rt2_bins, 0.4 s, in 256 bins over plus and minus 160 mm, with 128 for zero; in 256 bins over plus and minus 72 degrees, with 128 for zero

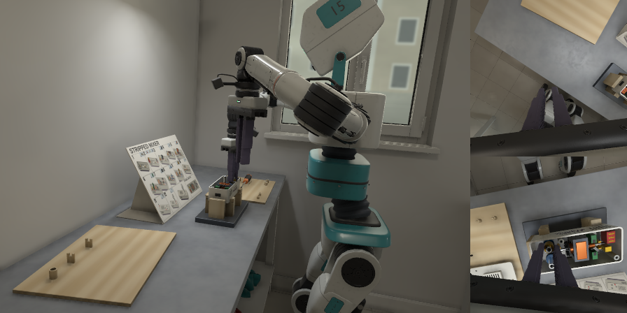R 429 -106 136, 0 1 -100, 35 94 0, 20. L 318 320 308, 1 0 -100, 65 -76 0, 15. Base. Camera 167 1175 486, 19 -96 -20, -98 -21 6

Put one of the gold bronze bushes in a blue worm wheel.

0 128 128 127 128 128 128 185 128 128 128 128 128 128 225 128 128 128
